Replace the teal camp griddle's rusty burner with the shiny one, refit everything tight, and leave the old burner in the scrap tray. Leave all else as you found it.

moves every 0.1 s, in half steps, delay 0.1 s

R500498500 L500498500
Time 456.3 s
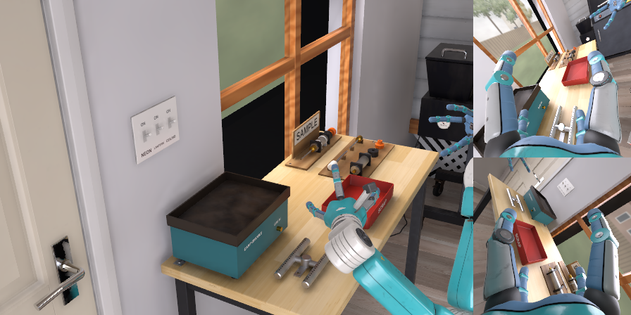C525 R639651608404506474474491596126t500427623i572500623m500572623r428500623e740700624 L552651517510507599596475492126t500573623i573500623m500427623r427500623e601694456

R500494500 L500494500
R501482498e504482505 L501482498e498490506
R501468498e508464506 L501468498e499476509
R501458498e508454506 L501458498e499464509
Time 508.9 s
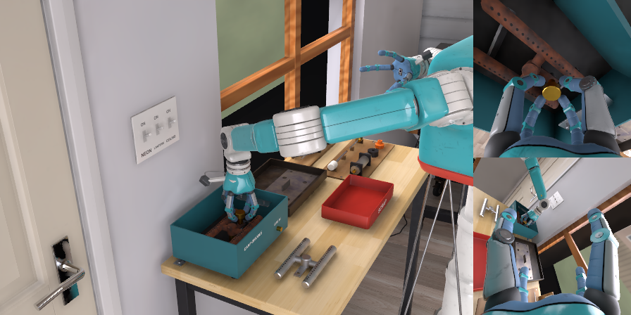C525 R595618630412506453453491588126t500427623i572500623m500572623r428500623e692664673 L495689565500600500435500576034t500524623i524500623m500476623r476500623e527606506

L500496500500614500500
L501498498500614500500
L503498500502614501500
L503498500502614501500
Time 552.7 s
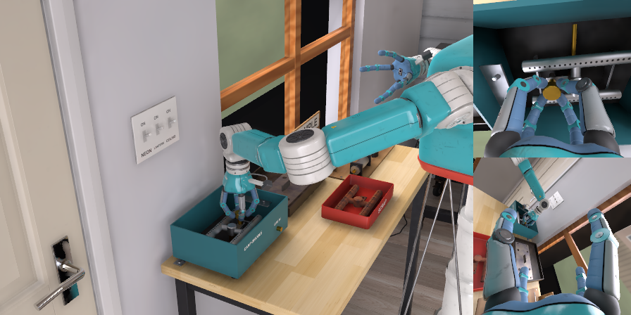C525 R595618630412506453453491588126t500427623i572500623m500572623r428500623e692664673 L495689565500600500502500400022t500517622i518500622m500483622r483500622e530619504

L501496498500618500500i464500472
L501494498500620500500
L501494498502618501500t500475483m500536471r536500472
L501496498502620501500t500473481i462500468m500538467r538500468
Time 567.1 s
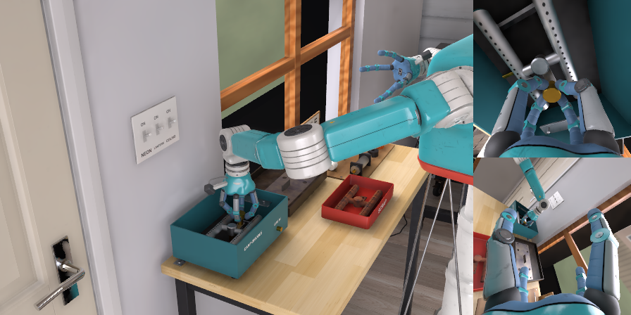C525 R595618630412506453453491588126t500427623i572500623m500572623r428500623e692664672 L494690565500600500408500539021t500516622i516500621m500482622r482500622e529616504

L504494501500620500500
L504494498500620500500
L504494498500620500500
L504494498500620500500
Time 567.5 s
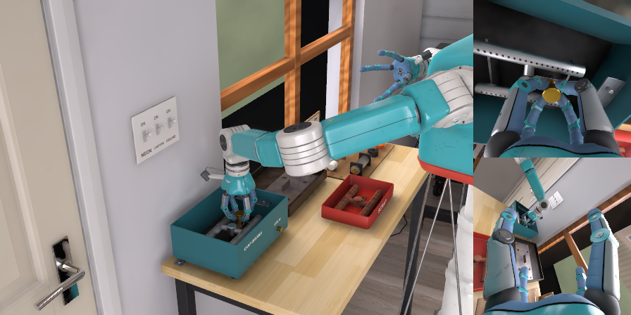C525 R595618630412506453453491588126t500427623i572500623m500572623r428500623e692664672 L494690565500600500462500593021t500516622i516500621m500482622r482500622e529615504

L504494498500620500500
L502494497500620500500
L502494497500620500500
L502494497500620500500
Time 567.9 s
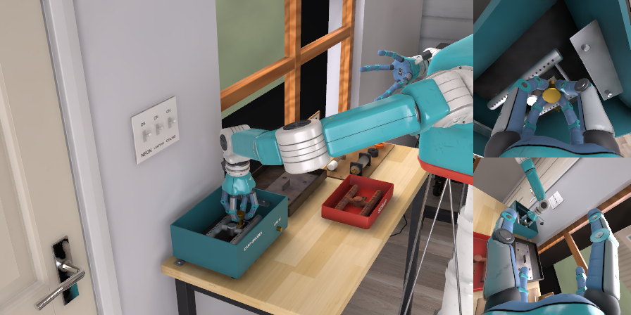C525 R595618630412506453453491588126t500427623i572500623m500572623r428500623e692664672 L495690565500600500559500581021t500515622i516500621m500482622r482500622e528614505

L501494496500620500500t500467472i459499458m499544455
L501494496500620500500
L500494497500620500500
L500494497500620500500
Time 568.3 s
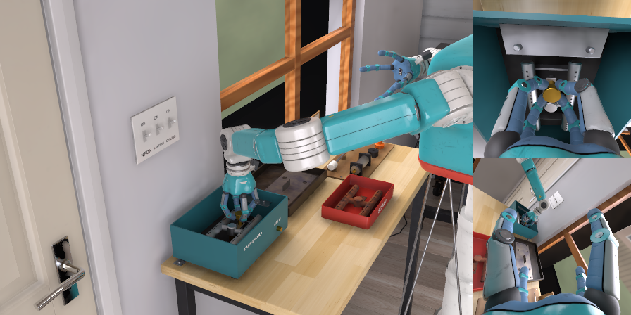C525 R595618630412506453453491588126t500427623i572500623m500572623r428500623e692664672 L495690565500600500600500504021t500516622i516500621m500482622r482500622e528613505

L500494497502618501500t500473481i465499471m499538469r538499469
L498494499500618500500t500490495i485500493m500516493r516500493
L498494499500612500500t500501500i501500500m500499500r499500500
L498496499500570500500t500502500i502500500m500498500r498500500
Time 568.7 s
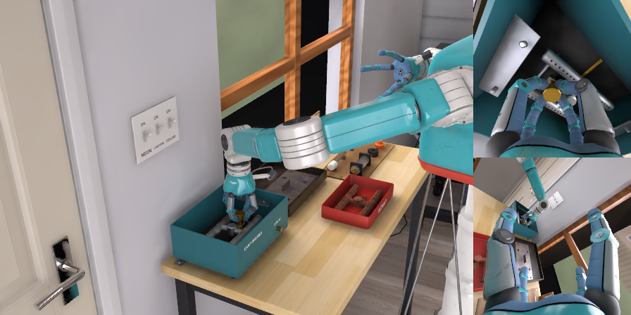C525 R595618630412506453453491588126t500427623i572500623m500572623r428500623e692664672 L495690565500600500568500427023t500517623i518500622m500481623r481500623e528612505

L498496499500526500500t500502499i502500499m500497499r498500499
Lt500502499i502500499m500497499r498500499
Lm500498500r498500500
L502498501500492500500t500501500m500500501
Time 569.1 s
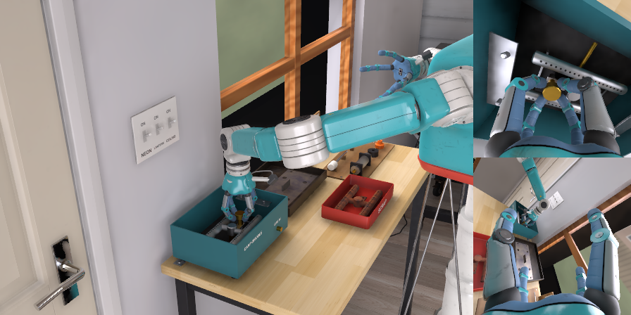C525 R595618630412506453453491588126t500427623i572500623m500572623r428500623e692664672 L495689565500600500559500419029t500520622i521500622m500478622r479500622e528611505

L503498500500450500500
L501498498500406500500m500501500
L501498498500388500500
L501498498500384500500t500502500i502500501m500499500r499500500
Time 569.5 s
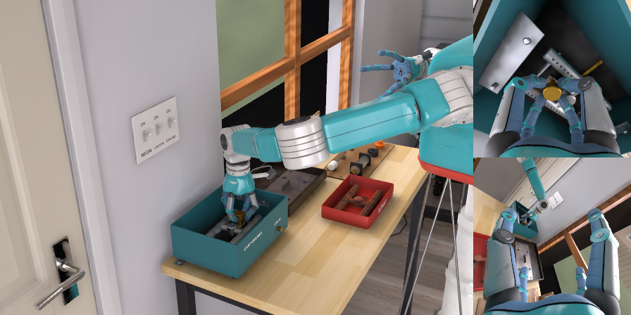C525 R595618630412506453453491588126t500427623i572500623m500572623r428500623e692664672 L495690565500600500593500464029t500521622i521500622m500478622r478500622e528612505

L501498498500382500500t500502501m500498501r498500501
L501498498500382500500t500502501i503500502
L503498500500382500500t500502501i502500501e499500502
L502498501500382500500m500499500r499500500
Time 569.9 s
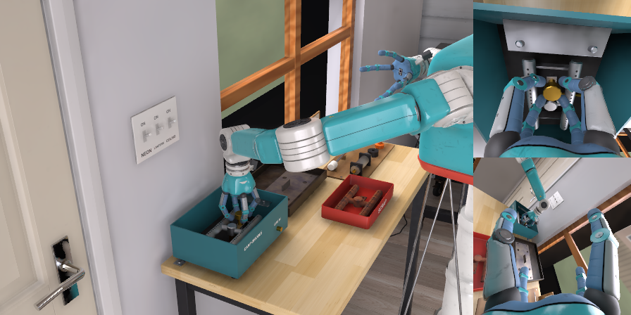C525 R595618630412506453453491588126t500427623i572500623m500572623r428500623e692664672 L495690565500600500587500550033t500523623i523500623m500477623r476500623e528613505

L500496500500382500500i501500500
L501498498499382502500
L501498498499382502500
L503496500500382500500
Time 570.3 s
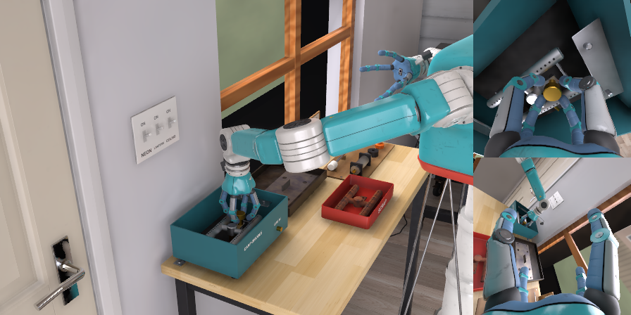C525 R595618630412506453453491588126t500427623i572500623m500572623r428500623e692664673 L495690565500600500517500599034t500524623i524500623m500476623r476500623e528614505

L501496498500382500500
L501498498500382500500
L500498500500382500500
L503498500500382500500
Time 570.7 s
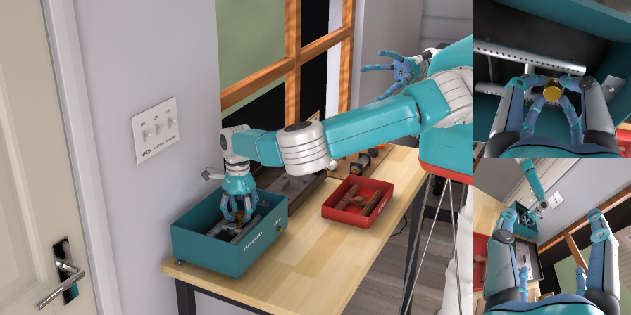C525 R595618630412506453453491588126t500427623i572500623m500572623r428500623e692664672 L495690565500600500434500575034t500524623i524500623m500476623r476500623e529615504

L503498500499382502500
L501496498499382502500
L501498498500382500500
L501498498500382500500
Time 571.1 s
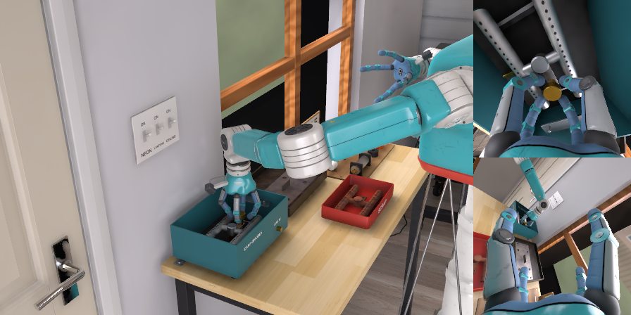C525 R595618630412506453453491588126t500427623i572500623m500572623r428500623e692664672 L495690565500600500400500497034t500524623i524500623m500476623r476500623e529616504

L500496500500382500500
L500496500500382500500
L501498498500382500500
L501498498500382500500
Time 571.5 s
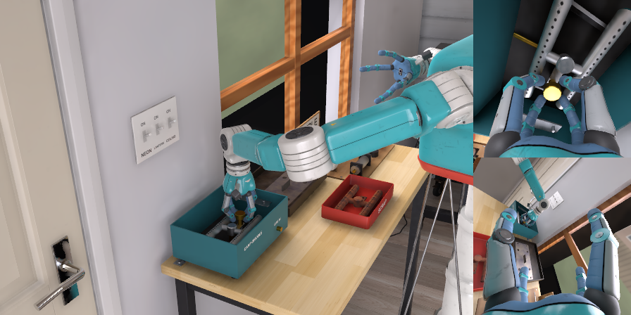C525 R595618630412506453453491588126t500427623i572500623m500572623r428500623e692664672 L495689565500600500439500420034t500524623i524500623m500476623r476500623e530618504

L501498498500384500500
L500498500500388500500t500495500i496500500m500504500r504500500
L500498500500420500500i495500500m500505500r505500500
L501498498500458500500t500495500i495500500r505500500
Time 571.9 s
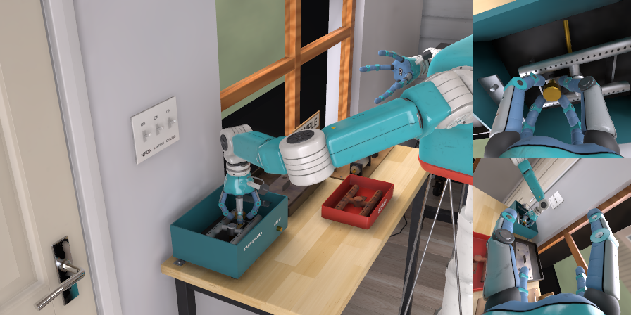C525 R595618630412506453453491588126t500427623i572500623m500572623r428500623e692664672 L495690565500600500511500401029t500521623i522500623m500479623r478500623e530620504

L501498498500484500500t500495500i495500500m500505500r505500500
Lt500495500i495500500m500503500r505500500
Lt500498499i498500499m500502499r502500499
Lt500484491i477500487m500523487r523500487
L501498498500508500500t500471479i461500468m500539468r539500468
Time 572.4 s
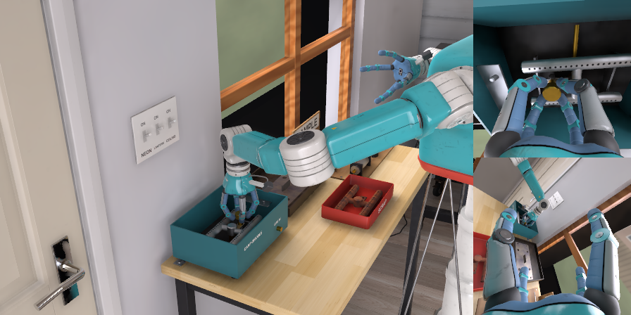C525 R595618630412506453453491588126t500427623i572500623m500572623r428500623e692664672 L495690565500600500518500402025t500518624i519500624m500480623r481500624e530620504

L501496498500548500500t500464468i455500452m500545452r545500452
L501494498500592500500t500465469i456500453m500544453r544500453
L502494501500614500500t500466470i457500454m500544454r543500454
L502494501500618500500t500467471i457500455m500544455
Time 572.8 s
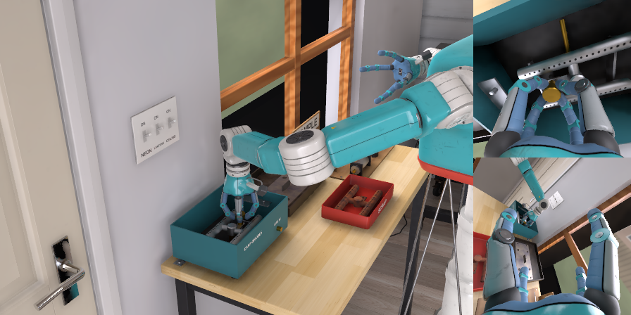C525 R595618630412506453453491588126t500427623i572500623m500572623r428500623e692664672 L495690565500600500473500404020t500516622i517500622m500482622r483500622e530619504

L503494500500618500500r543500455
L503494500500618500500
L503494500500618500500
L503492500501618498500
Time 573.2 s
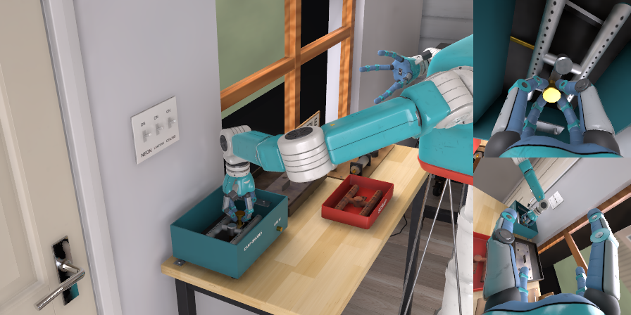C525 R595618630412506453453491588126t500427623i572500623m500572623r428500623e692664672 L495690565500600500408500460020t500516622i517500622m500482622r483500622e529617504

L503492500501618498500
L503492500502618501500
L503492500502618501500
L503492500500620500500
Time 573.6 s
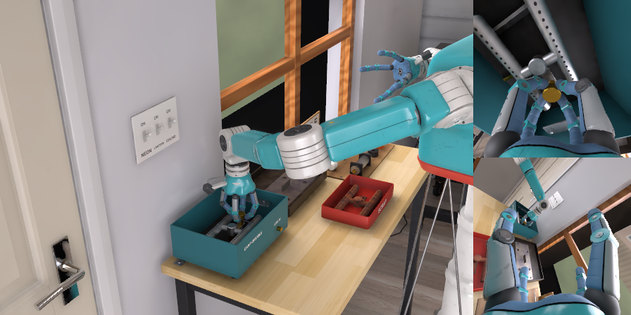C525 R595618630412506453453491588126t500427623i572500623m500572623r428500623e692664672 L495690565500600500411500546020t500516622i517500622m500482622r483500622e529616504

L501492498500618500500
L501492498500618500500
L501492498502618501500
L501492498503618500500
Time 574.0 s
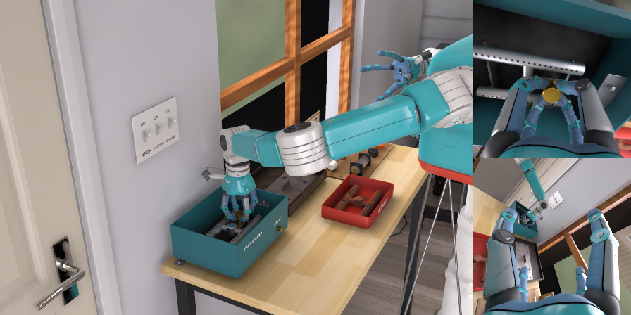C525 R595618630412506453453491588126t500427623i572500623m500572623r428500623e692664672 L495690565500600500479500598020t500516622i517500622m500482622r483500622e529615505

L501492498500620500500
L501492498500612500500
L501492498500572500500
L501492498500528500500
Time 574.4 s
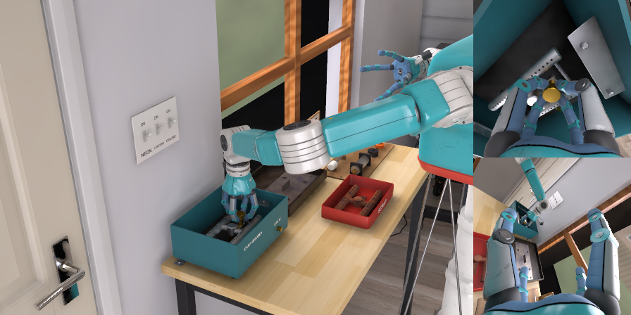C525 R595618630412506453453491588126t500427623i572500623m500572623r428500623e692664672 L495690565500600500556500583020t500516622i517500622m500482622r483500622e528614505

hold
hold
L501492498500542500500
L501492498500580500500
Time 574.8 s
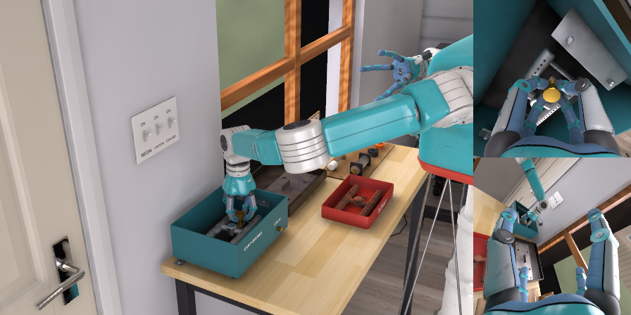C525 R595618630412506453453491588126t500427623i572500623m500572623r428500623e692664672 L495690565500600500562500578020t500516622i517500622m500482622r483500622e528614505

L501492498500594500500
L501492498500598500500
L500492497500598500500
L500492500501598498500
